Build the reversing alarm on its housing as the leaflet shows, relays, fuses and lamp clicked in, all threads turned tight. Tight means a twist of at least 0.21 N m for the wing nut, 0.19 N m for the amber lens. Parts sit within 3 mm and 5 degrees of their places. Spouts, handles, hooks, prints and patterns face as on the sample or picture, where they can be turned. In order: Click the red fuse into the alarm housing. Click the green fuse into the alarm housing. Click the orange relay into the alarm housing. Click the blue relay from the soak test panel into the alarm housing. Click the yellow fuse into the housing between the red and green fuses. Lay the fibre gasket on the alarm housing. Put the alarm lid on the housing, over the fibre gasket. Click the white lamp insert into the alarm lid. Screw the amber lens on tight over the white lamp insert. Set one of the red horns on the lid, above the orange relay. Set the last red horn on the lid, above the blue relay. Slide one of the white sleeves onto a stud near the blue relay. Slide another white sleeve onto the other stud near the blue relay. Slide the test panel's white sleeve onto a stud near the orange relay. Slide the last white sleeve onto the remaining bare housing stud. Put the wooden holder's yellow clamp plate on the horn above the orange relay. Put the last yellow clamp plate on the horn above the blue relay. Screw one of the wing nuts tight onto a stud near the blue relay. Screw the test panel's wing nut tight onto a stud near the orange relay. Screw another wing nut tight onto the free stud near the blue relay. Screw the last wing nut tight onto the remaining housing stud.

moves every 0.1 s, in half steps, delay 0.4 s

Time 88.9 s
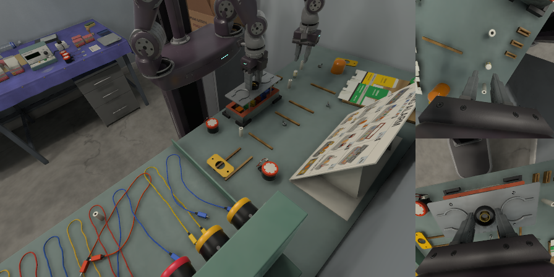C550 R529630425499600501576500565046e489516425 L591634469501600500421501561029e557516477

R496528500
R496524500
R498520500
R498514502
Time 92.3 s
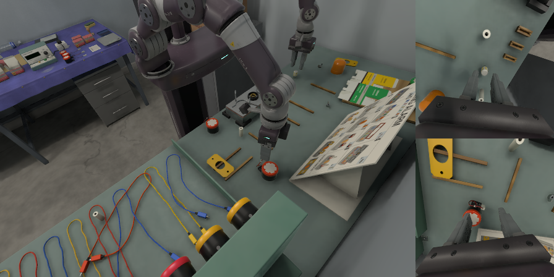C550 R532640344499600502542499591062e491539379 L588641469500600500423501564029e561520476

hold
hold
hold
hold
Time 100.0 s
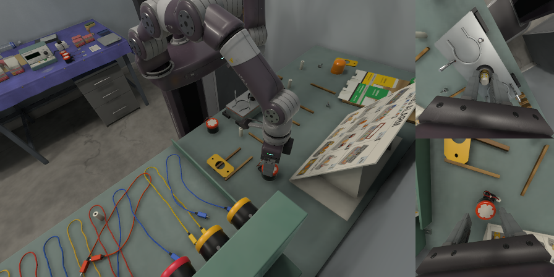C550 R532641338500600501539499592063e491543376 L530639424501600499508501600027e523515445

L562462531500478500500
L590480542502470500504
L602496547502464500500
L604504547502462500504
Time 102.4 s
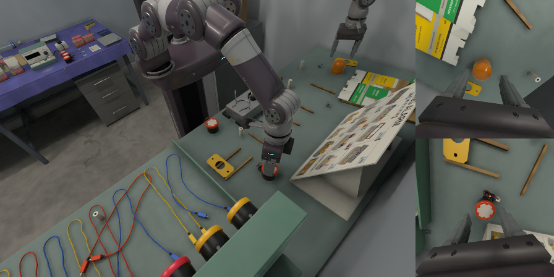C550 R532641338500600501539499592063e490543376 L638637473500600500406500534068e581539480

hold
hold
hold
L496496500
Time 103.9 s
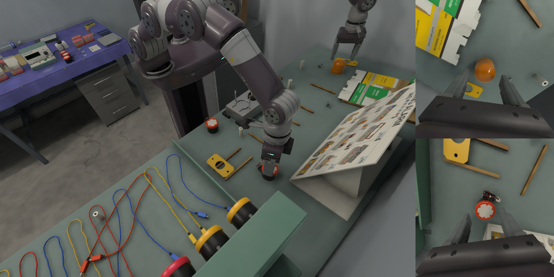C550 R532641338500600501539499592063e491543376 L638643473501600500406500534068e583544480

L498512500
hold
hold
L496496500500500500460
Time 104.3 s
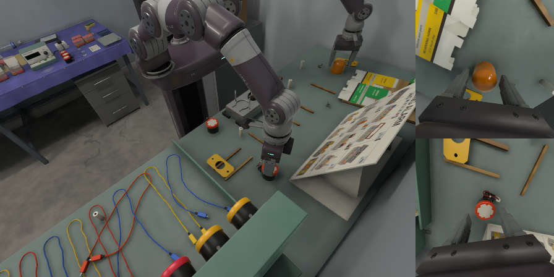C550 R532641338500600501539499592063e491543376 L638650473501600500406500534068e584549479

L498496500500500500460
L498496500500500500460
L498498500500500500490
L496498500500500500490
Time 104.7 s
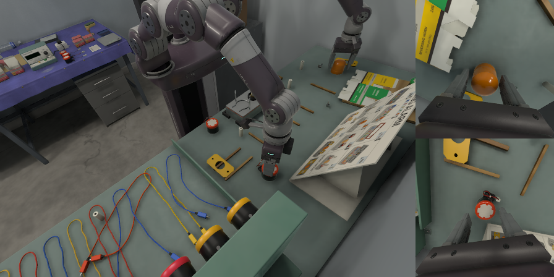C550 R532641338500600501539499592063e491543376 L638651473501600500406501534068e585549479

L496496502500500500490
hold
hold
hold
hold
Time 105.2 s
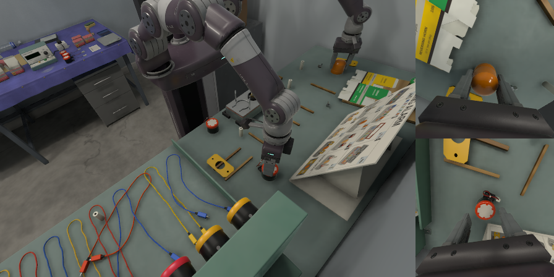C550 R532641338500600501539499592063e491543376 L638651473500600500406500534052e585549479

hold
L498480500
L494462496
L467454486500496500500
L437456473500492500500
L412462464500492500500
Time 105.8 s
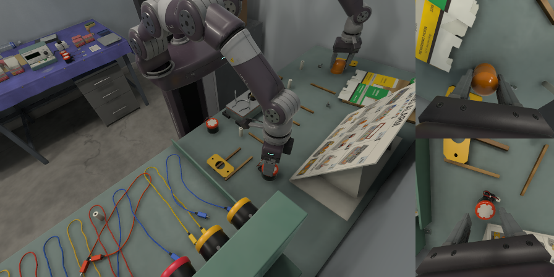C550 R532641338500600501539499592063e491543376 L638651473500600500406500534052e584548479

L396470457500490502500
L394476455500488502500
L392476455500490502500
L392476455500490502500
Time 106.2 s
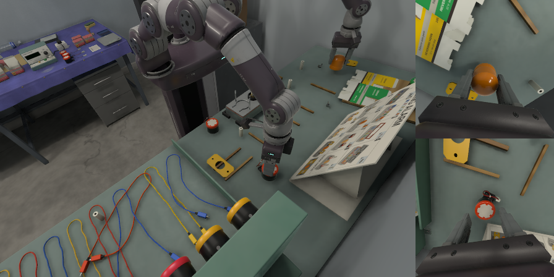C550 R532641338500600501539499592063e491543376 L630642469501600500405501530052e577534476

L392476455500488504500
L392476455500488504500
L392474453498490502500
L394474453498490502500
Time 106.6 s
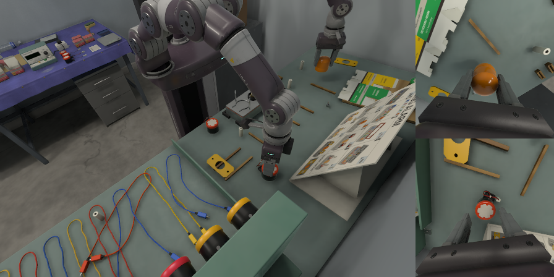C550 R532641338500600501539499592063e491543376 L607636459502600501403502523052e564522470

L392476455500488502500
L394476455500488502500
L396476455498490502500
L394478455498490502500
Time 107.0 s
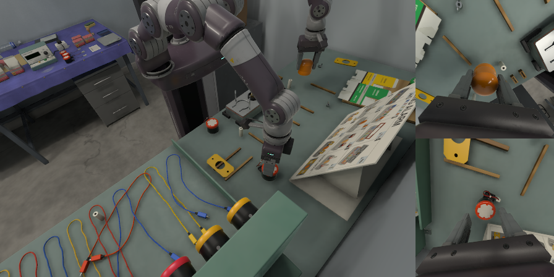C550 R532641338500600501539499592063e491543376 L584631448501600500401501514052e549513465

L394478455500488502500
L394478455500488504500
L396482457498490504500
L406498460498490502500
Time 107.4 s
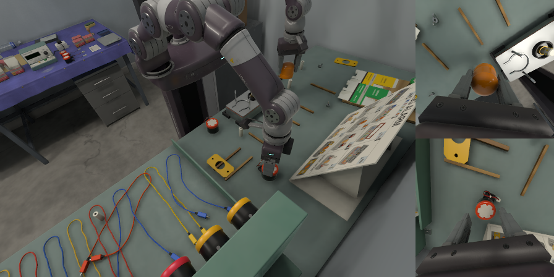C550 R532641338500600501539499592063e491543376 L562626438502600500400502506052e534508462

L420512466498492502500
L449524480
L480528493500498502500
L494518498500498502500
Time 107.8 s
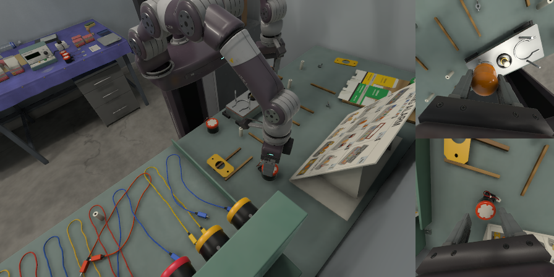C550 R532641338500600501539499592063e491543376 L539622427502600500400502498052e523505459

hold
hold
hold
L498500502
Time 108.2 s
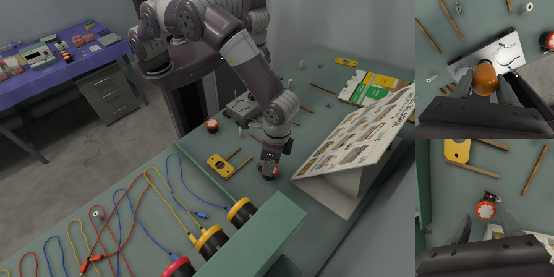C550 R532641337500600501539499592063e491543376 L530627423500600501400500494052e521508454

L498502502
L498512502
L498524502502500500500
L500530502
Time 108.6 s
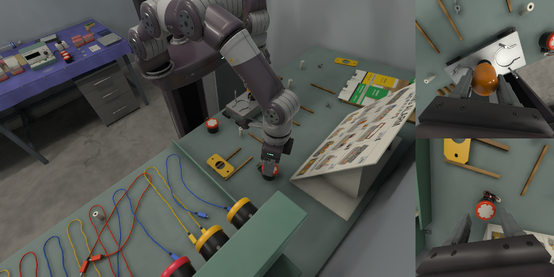C550 R532641338500600501539499592063e491543376 L530628423500600500400500494052e521508454

L500530502502500498500
L498522502
L498512502
L498508502
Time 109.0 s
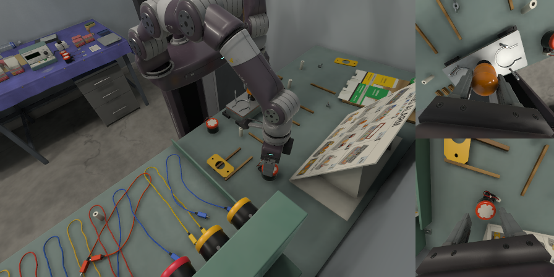C550 R532641338500600501539499592063e491543376 L530632423500600502400500494052e522511449

L498508502
hold
L500504504
hold
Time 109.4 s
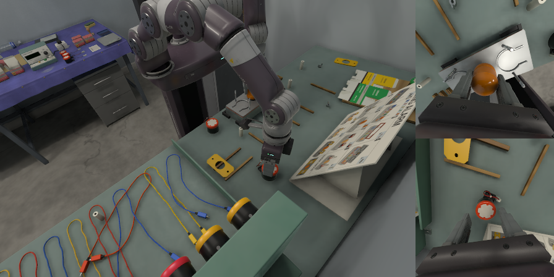C550 R532641338500600501539499592063e491543376 L530636423501600502400501494052e523514446

hold
L500504504502546500500
L500504504502592500500
L500504504500608498500
L500504504500610498500
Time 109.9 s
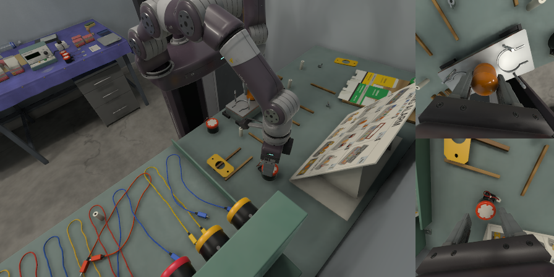C550 R531641338500600501539499592063e491543376 L530637423500600501400500494052e523514446

L500504504500610498500
L500504504500610498500
L500504504500610498500
Re500504500 L500504504500610498500e505500484
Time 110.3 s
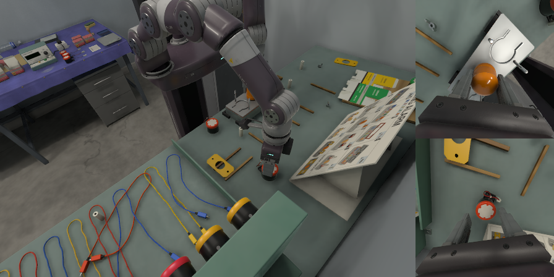C550 R531641337500600501539499592063e491543376 L530637423502600501417501555052e522514446

L502504504500610500500
L502504502500610500500
L500504502498610500500
L500504502498610500500
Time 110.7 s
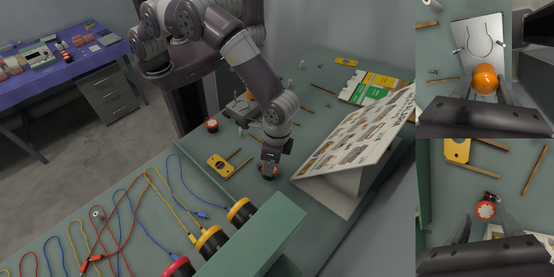C550 R531641338500600501539499592063e491544376 L530637423502600499485501599052e523513444

L500504502498610500500
L500504502498608500500
L500504502500610500500
L500504502500610500500
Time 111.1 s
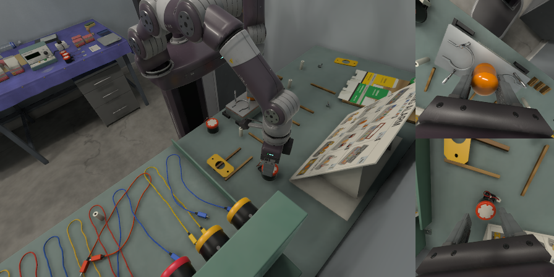C550 R532641338500600501539499592063e491544376 L530637423501600498563501578052e524512442

L500504502500608502500
L500504502500610502500
L498504502500610502500
L498504502500610502500
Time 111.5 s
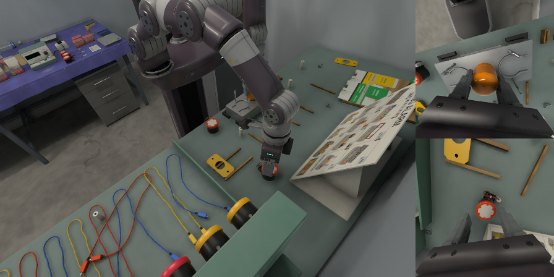C550 R532641338500600501539499592063e491544376 L530637424500600498600500507052e525513443

L498504502500610502500
L498504502500610502500
L498504502500610502500
L498504502502610502500
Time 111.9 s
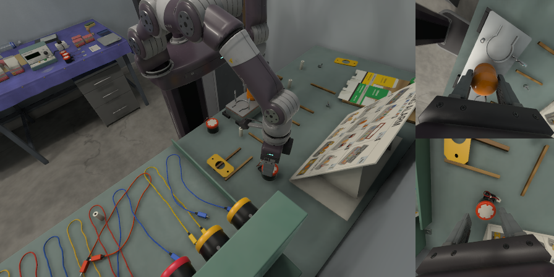C550 R532641338500600501539499592063e491544376 L530637423499600498573500431052e525513445

L498504502502610500500
L498504502502608500500
L498504502502610500500
L498504502502602500500
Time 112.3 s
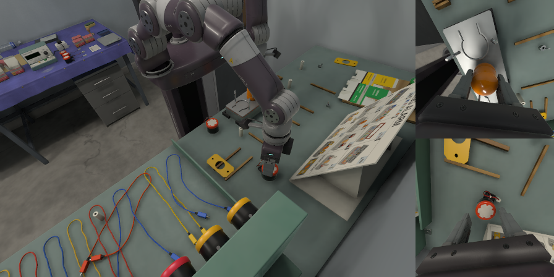C550 R531641338500600501539499592063e491544376 L530637423498600500498500400052e524514446

L498504502502564500500
L498504502502522500500
hold
L498504502502502500500
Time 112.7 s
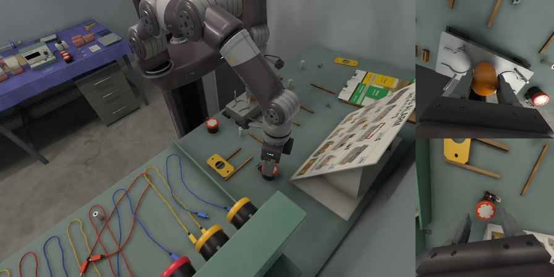C550 R532641338500600501539499592063e491544376 L530637423499600501426500433052e524515446

hold
hold
L498504504502500500510
L498504504502500500509
L498504502
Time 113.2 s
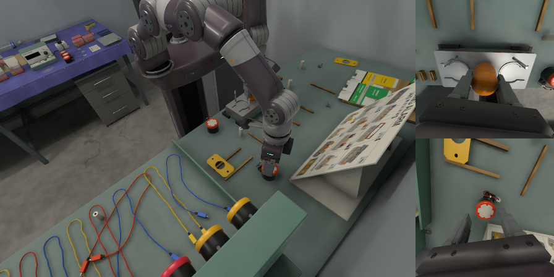C550 R532641338500600501539499592063e491544376 L530637423499600501414500448052e524515446

hold
L498498502500492500500
L498498502500454500500
L500496502500414500500
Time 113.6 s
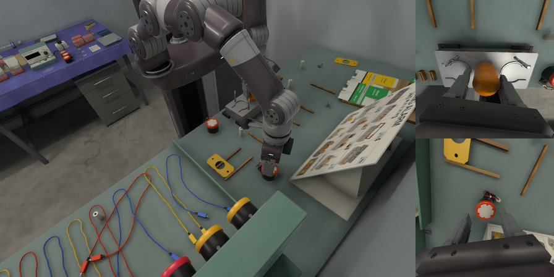C550 R532641338500600501539499592063e490544376 L530638424499600502414500448061e524515445

L500496502500396500500
L500498502500392498500
L500500502500394498500
L498500502500392500500
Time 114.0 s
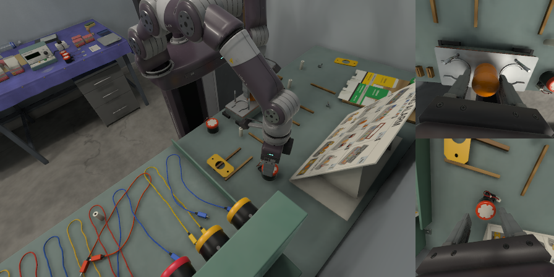C550 R532641338500600501539499592063e490543376 L530638423499600502429500429061e524515445

L498498502500390500500
L498498502500392500500
L500498502500394500500
L500500502500392500500
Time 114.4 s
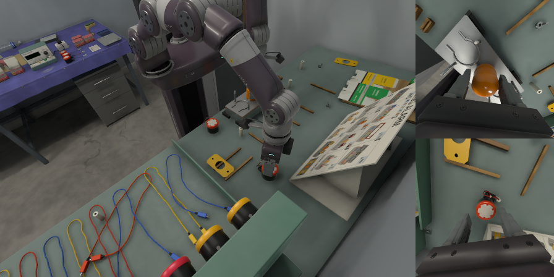C550 R532641338500600501539499592063e490544376 L530638423498600500503500400061e524514445

L498500500500392500500
L498498502500392500500
L500498502500392500500
L498498502500392500500
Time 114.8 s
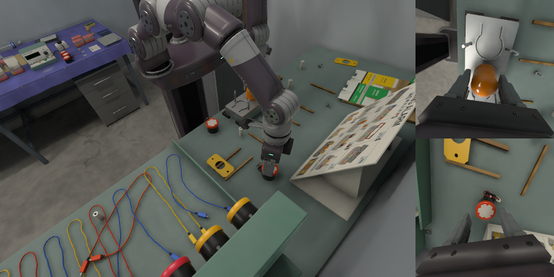C550 R532641338500600501539499592063e490544376 L530638424498600498576500435061e525514445

L498498502500392500500
L498500500500392500500
L498500500500390500500
L500498502500392500500
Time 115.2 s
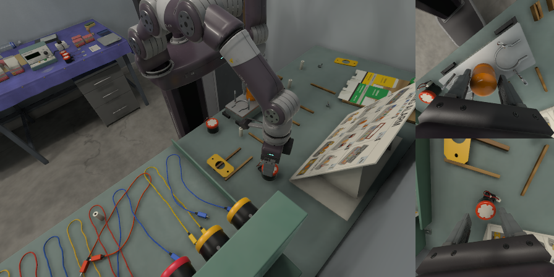C550 R532641338500600501539499592063e490544376 L530638424500600497599501512061e525513443

L500498502500392500500
L498500502500392500500
L498498502500390498500
L498498502500390498500
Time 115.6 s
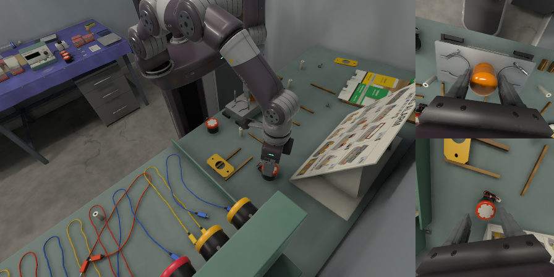C550 R532641338500600501539499592063e490543376 L530638423502600498558501581061e524513442

L498500502500392500500
L500498500498392500500
L500498502500392500500
L498498502500392500500
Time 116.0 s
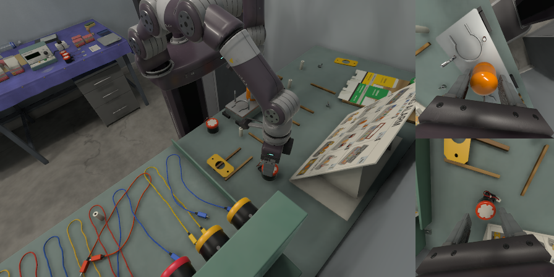C550 R532641338500600501539499592063e490544376 L530638423503600500480501598061e523514444

L498498500500394498500
L498500502500400498500
L500500502500438500500
L500498500500480500500
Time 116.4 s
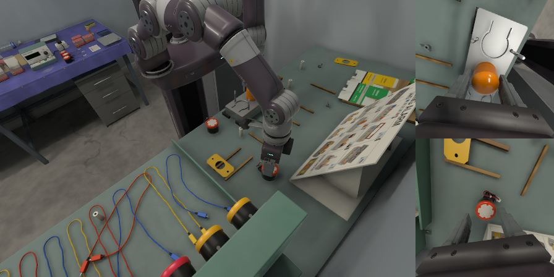C550 R532641338500600501539499592063e490544376 L530638424502600502414500551061e523514445

hold
L498498502500500500460
L498498502500500500460
L500500502498500500460
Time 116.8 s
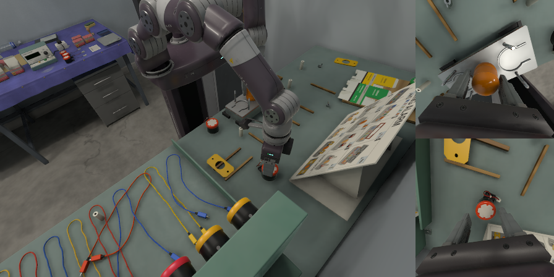C550 R532641338500600501539499592063e490544376 L530638423501600502400501495061e523515445

L500500502498500500490
L500500502500508500490
L500500502500546500490
L500502502498588500500
